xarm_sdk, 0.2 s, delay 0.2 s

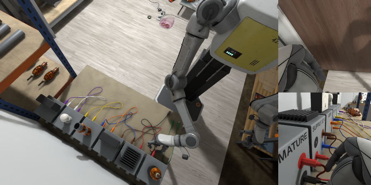R 652 -125 840, 56 -12 -82, -2 -99 13, 15, tips 16 30 122, 17 75 124, 7 47 81, -11 44 71. L 328 331 848, 12 -17 -98, -82 -57 0, 13, tips 16 -30 122, 18 -71 124, 7 -47 80, -11 -43 71. Base. Camera 739 -255 1720, -38 -13 -92, -48 87 8
right.set_servo_cartesian([651.5, -124.8, 839.5, 170.9, -33.6, 3.6])
right.set_gripper_position(123)
right.move_thumb(16.3, 30.0, 122.3)
right.move_index(17.2, 75.0, 124.1)
right.move_middle(6.9, 47.4, 80.6)
right.move_ring(-11.1, 43.8, 70.8)
left.set_servo_cartesian([328.2, 330.9, 847.7, 179.7, -12.0, -54.8])
left.set_gripper_position(106)
left.move_thumb(16.3, -29.9, 122.1)
left.move_index(17.7, -71.5, 123.7)
left.move_middle(7.0, -46.6, 80.0)
left.move_ring(-10.9, -43.3, 71.3)
base.move(0.0, 0.0, 0.0)

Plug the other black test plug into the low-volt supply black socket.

right.set_servo_cartesian([587.7, -126.3, 887.5, 172.4, -33.5, 13.6])
right.set_gripper_position(108)
right.move_thumb(16.2, 30.3, 122.2)
right.move_index(17.2, 71.6, 123.5)
right.move_middle(7.0, 47.4, 80.9)
right.move_ring(-11.2, 43.8, 70.9)
left.set_servo_cartesian([327.7, 330.9, 847.9, 179.8, -12.0, -54.9])
left.set_gripper_position(110)
left.move_thumb(16.5, -29.9, 122.1)
left.move_index(17.2, -71.9, 123.6)
left.move_middle(7.0, -46.8, 79.9)
left.move_ring(-10.9, -43.2, 71.2)
